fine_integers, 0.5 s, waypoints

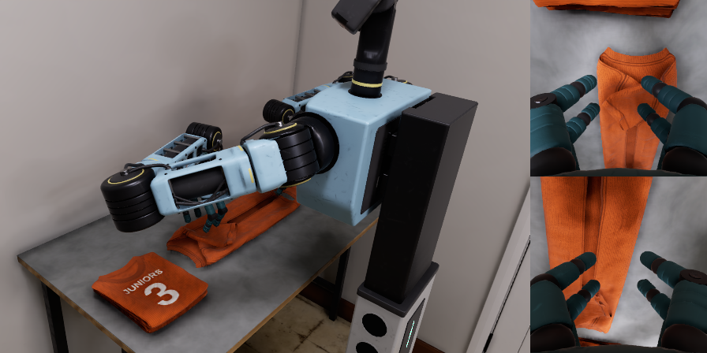R 343 -123 120, 0 0 -100, -98 -22 0, 46, tips 18 -31 131, 19 31 131, -19 30 131, -19 -31 131. L 356 155 119, 0 0 -100, 100 1 0, 47, tips 18 32 131, 19 -31 130, -19 -30 131, -19 31 131. Base. Camera -325 861 747, 52 -73 -45, -79 -61 8
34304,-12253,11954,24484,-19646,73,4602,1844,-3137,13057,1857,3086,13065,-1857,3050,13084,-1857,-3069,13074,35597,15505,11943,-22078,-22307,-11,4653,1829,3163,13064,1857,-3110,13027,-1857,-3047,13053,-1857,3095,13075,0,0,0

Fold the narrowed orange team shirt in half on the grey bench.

32640,-8371,11731,27094,-15937,-15,4284,1844,-2892,13081,1857,2678,13013,-1857,2702,13036,-1857,-2661,13062,39979,15689,11657,-25698,-18018,-40,4425,1828,2935,13071,1857,-2775,13061,-1857,-2689,13041,-1857,2724,13064,-4,-13,3
